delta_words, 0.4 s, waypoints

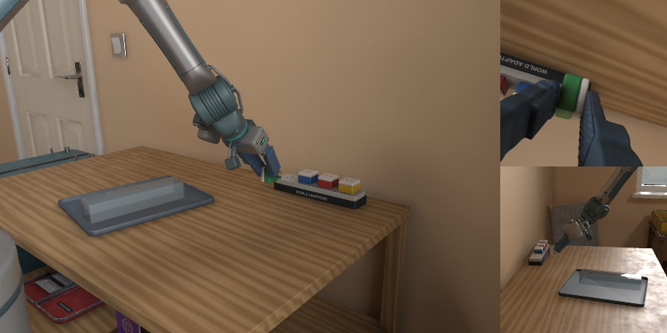R 22 296 988, 39 74 55, -81 -1 59, 24. Base. Camera 1152, -1 28 96, 100 2 0

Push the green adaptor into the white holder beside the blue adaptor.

R right 14 down 36 tipaway 3 ccw 11 tipright 1 close 24 B500500500
